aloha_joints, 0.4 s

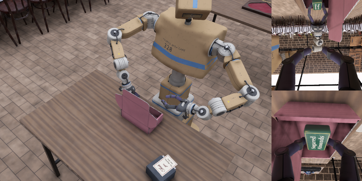R joints 86 18 -108 80 -45 11 -25, 433 -58 83, 0 45 -89, -100 0 0, 46, tips 0 -32 146, 0 31 146. L joints 65 55 -66 91 -42 46 -39, 425 153 288, 0 -97 -24, 100 0 0, 26, tips 0 21 146, 0 -21 147. Torso joints 544. Base. Camera 1274 591 1282, -56 -43 -71, -64 77 3
[1.140, 0.954, -1.150, 1.587, -0.737, 0.806, -0.683, 0.20, 0.000, 0.021, 0.146, 0.000, -0.021, 0.147, 1.509, 0.316, -1.894, 1.402, -0.791, 0.195, -0.434, 0.36, 0.000, -0.032, 0.146, 0.000, 0.031, 0.146, 0.544, 0.000, 0.000, 0.000]

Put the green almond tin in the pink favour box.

[1.139, 0.954, -1.150, 1.587, -0.736, 0.807, -0.684, 0.20, 0.000, 0.022, 0.146, 0.000, -0.021, 0.147, 1.410, 0.273, -1.932, 1.293, -0.723, 0.179, -0.510, 0.25, 0.000, -0.016, 0.142, 0.000, 0.008, 0.140, 0.544, 0.000, 0.000, 0.000]
